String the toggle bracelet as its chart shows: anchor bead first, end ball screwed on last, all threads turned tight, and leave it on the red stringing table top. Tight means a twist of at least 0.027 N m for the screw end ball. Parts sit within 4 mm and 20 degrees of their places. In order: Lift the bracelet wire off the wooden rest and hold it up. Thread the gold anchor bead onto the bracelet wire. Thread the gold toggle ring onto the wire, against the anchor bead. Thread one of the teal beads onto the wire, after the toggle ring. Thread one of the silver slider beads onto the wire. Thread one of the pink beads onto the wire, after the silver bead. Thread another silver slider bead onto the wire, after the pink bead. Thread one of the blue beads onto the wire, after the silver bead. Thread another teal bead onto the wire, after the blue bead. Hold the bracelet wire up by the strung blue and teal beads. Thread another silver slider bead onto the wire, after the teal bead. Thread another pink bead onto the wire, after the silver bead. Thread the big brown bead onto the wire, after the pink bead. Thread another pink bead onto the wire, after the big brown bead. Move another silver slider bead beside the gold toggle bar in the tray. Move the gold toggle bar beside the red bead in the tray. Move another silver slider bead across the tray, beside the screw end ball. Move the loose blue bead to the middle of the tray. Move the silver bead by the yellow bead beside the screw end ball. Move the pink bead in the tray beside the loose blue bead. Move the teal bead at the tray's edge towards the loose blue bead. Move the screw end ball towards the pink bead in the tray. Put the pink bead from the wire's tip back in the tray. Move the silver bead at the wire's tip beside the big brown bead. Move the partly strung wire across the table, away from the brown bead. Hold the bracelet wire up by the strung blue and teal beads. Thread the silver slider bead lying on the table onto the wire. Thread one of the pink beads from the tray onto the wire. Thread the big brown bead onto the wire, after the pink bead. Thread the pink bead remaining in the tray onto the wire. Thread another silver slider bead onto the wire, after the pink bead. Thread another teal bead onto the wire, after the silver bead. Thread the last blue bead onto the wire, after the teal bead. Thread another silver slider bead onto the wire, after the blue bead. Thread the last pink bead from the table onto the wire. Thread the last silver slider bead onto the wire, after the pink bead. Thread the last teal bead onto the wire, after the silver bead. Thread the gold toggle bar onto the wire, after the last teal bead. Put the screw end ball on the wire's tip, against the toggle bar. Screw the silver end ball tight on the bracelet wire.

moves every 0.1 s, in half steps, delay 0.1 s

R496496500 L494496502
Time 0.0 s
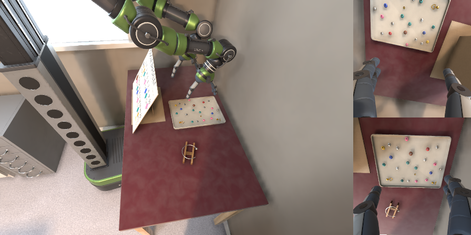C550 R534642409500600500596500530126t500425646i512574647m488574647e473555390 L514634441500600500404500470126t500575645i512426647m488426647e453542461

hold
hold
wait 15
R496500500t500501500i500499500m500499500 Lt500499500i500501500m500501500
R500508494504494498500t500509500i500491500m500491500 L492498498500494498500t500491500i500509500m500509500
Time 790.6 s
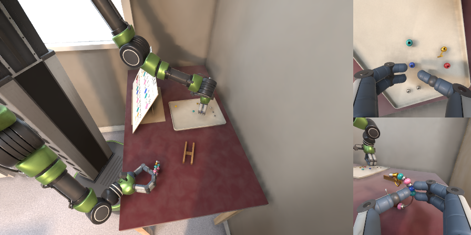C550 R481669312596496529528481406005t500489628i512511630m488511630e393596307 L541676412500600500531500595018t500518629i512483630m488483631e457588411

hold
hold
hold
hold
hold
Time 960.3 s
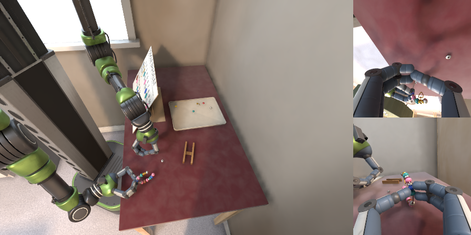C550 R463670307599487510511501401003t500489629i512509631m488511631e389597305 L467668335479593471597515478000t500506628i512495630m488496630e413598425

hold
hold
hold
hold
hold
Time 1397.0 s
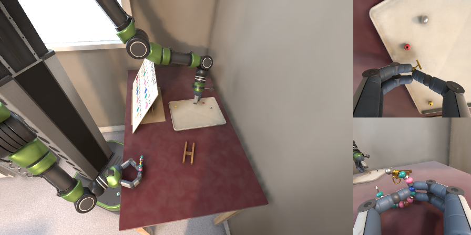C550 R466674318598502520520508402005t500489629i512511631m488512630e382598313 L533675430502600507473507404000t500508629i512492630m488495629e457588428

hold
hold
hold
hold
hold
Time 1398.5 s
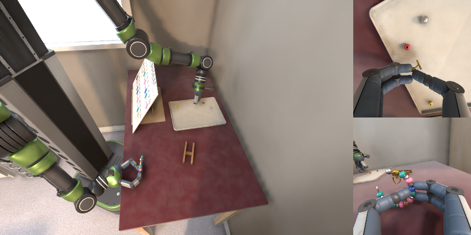C550 R466674318598502520520508402005t500489629i512511631m488512630e382598313 L533675430502600507473507404000t500508629i512492630m488495629e457588428

hold
hold
hold
hold
hold
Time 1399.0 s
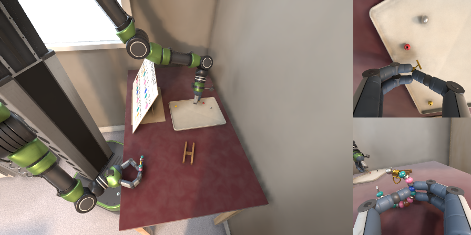C550 R466674318598502520520508402005t500489629i512511631m488512630e382598313 L533675430502600507473507404000t500508629i512492630m488495629e457588428

hold
hold
hold
hold
hold
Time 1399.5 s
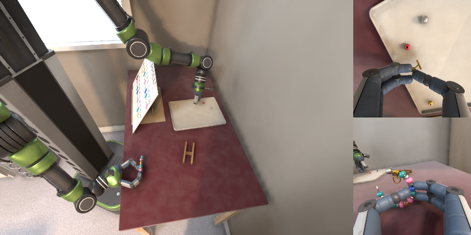C550 R466674318598502520520508402005t500489629i512511631m488512630e382598313 L533675430502600507473507404000t500508629i512492630m488495629e457588428

hold
hold
hold
hold
hold
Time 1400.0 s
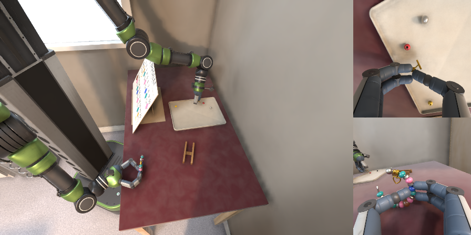C550 R466674318598502520520508402005t500489629i512511631m488512630e382598313 L533675430502600507473507404000t500508629i512492630m488495629e457588428

hold
hold
hold
hold
hold
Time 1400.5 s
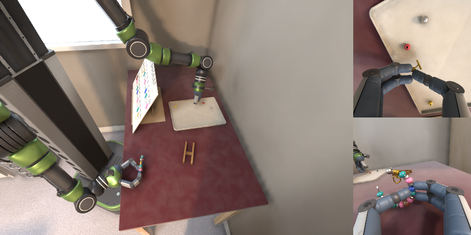C550 R466674318598502520520508402005t500489629i512511631m488512630e382598313 L533675430502600507473507404000t500508629i512492630m488495629e457588428

hold
hold
hold
hold
hold
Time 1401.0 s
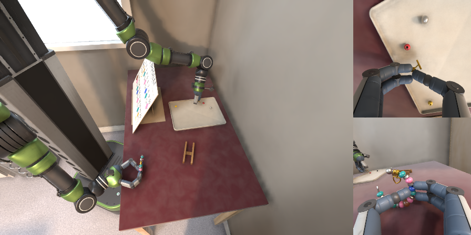C550 R466674318598502520520508402005t500489629i512511631m488512630e382598313 L533675430502600507473507404000t500508629i512492630m488495629e457588428

hold
hold
hold
hold
hold
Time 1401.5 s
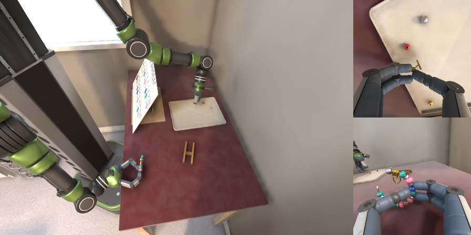C550 R466674318598502520520508402005t500489629i512511631m488512630e382598313 L533675430502600507473507404000t500508629i512492630m488495629e457588428

hold
hold
hold
hold
hold
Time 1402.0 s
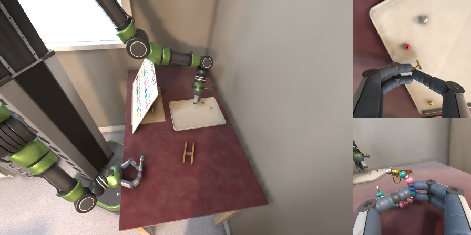C550 R466674318598502520520508402005t500489629i512511631m488512630e382598313 L533675430502600507473507404000t500508629i512492630m488495629e457588428

hold
hold
Rt500503499i500494496m500494496
hold
hold
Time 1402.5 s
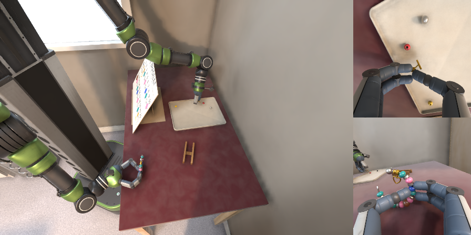C550 R466674318598502520520508402005t500489629i512511631m488512630e382598313 L533675430502600507473507404000t500508629i512492630m488495629e457588428

hold
hold
hold
hold
hold
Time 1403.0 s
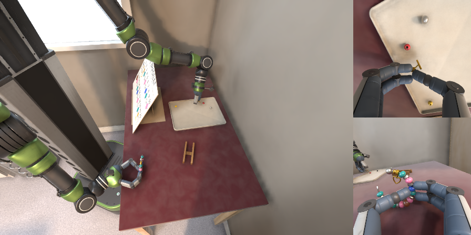C550 R466674318598502520520508402005t500489629i512511630m488512630e382598313 L533675430502600507473507404000t500508629i512492630m488495629e457588428

hold
hold
hold
hold
hold
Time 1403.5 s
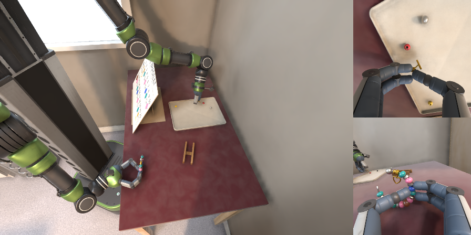C550 R466674318598502520520508402005t500488629i512511630m488512630e382598313 L533675430502600507473507404000t500508629i512492630m488495629e457588428

hold
hold
hold
hold
hold
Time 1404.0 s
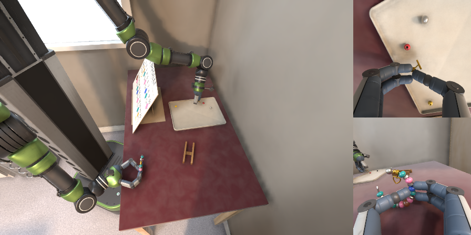C550 R466674318598502520520508402005t500488629i512511630m488512630e382598313 L533675430502600507473507404000t500508629i512492630m488495629e457588428

hold
hold
hold
hold
hold
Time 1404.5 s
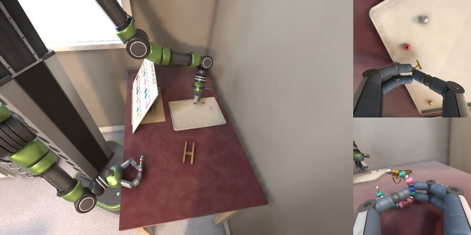C550 R466674318598502520520508402006t500488629i512511630m488512630e382598313 L533675430502600507473507404000t500508629i512492630m488495629e457588428

hold
hold
hold
hold
hold
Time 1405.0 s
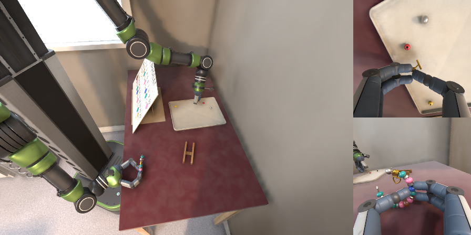C550 R466674318598502520520508402006t500488629i512511630m488512630e382598313 L533675430502600507473507404000t500508629i512492630m488495629e457588428

hold
hold
hold
hold
hold
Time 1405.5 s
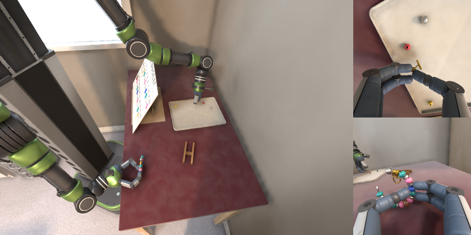C550 R466674318598502520520508402006t500488629i512511630m488511630e382598313 L533675430502600507473507404000t500508629i512492630m488495629e457588428

hold
hold
hold
hold
hold
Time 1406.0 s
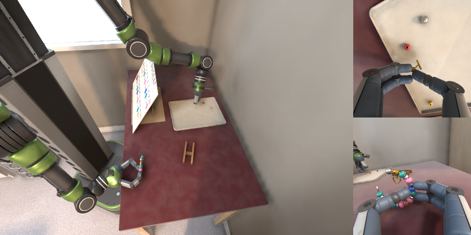C550 R466674318598502520520508402006t500488629i512511630m488511630e382598313 L533675430502600507473507404000t500508629i512492630m488495629e457588428

Rt500505498i500495497m500495497
hold
hold
hold
hold
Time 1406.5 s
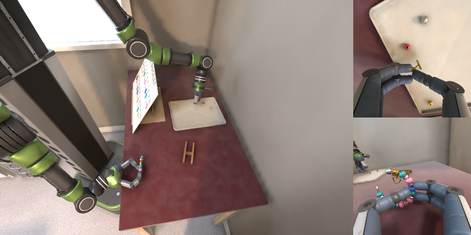C550 R466674318598502520520508402005t500489629i512511630m488512630e382598313 L533675430502600507473507404000t500508629i512492630m488495629e457588428

hold
hold
hold
hold
hold
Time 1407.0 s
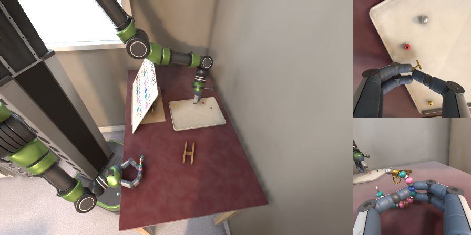C550 R466674318598502520520508402005t500489629i512511630m488512630e382598313 L533675430502600507473507404000t500508629i512492630m488495629e457588428

hold
hold
hold
hold
hold
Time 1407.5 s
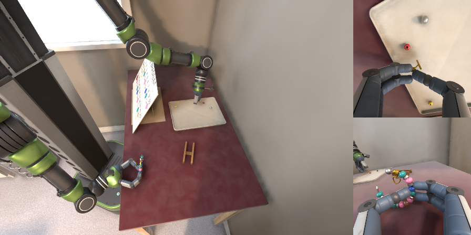C550 R466674318598502520520508402005t500489629i512511630m488512630e382598313 L533675430502600507473507404000t500508629i512492630m488495629e457588428

hold
hold
hold
hold
hold
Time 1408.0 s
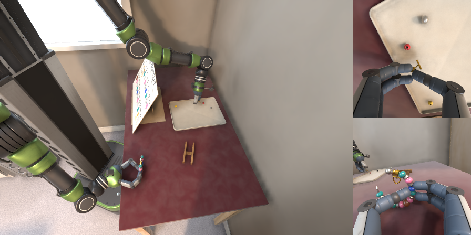C550 R466674318598502520520508402005t500489629i512511630m488512630e382598313 L533675430502600507473507404000t500508629i512492630m488495629e457588428

hold
hold
hold
hold
hold
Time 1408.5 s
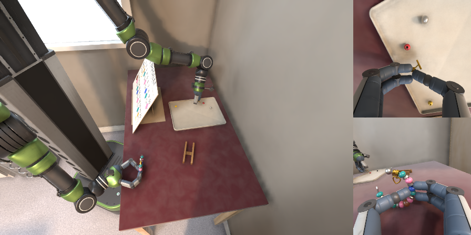C550 R466674318598502520520508402005t500489629i512511630m488512630e382598313 L533675430502600507473507404000t500508629i512492630m488495629e457588428

hold
hold
hold
hold
hold
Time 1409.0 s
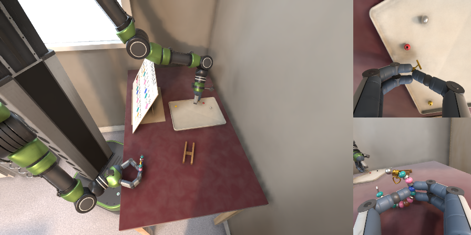C550 R466674318598502520520508402005t500489629i512511630m488512630e382598313 L533675430502600507473507404000t500508629i512492630m488495629e457588428

hold
hold
hold
hold
hold
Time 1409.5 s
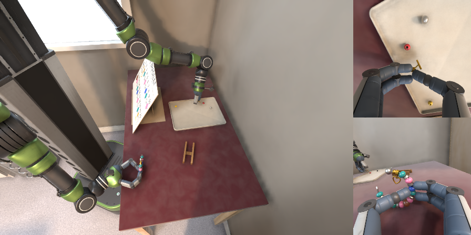C550 R466674318598502520520508402005t500489629i512511630m488512630e382598313 L533675430502600507473507404000t500508629i512492630m488495629e457588428

hold
hold
hold
hold
hold
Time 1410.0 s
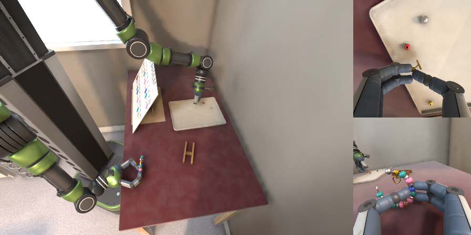C550 R466674318598502520520508402005t500489629i512511630m488512630e382598313 L533675430502600507473507404000t500508629i512492630m488495629e457588428

hold
hold
hold
hold
hold
